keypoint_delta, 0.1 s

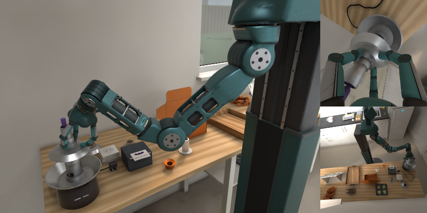R -311 371 635, -37 93 3, 45 20 -87, 47, tips 0 -37 152, 19 11 148, -32 18 152. Base. Camera 1387, -1 36 93, 100 3 0

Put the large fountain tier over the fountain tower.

R500504502507502487494496512t500512497i500500500m511489496
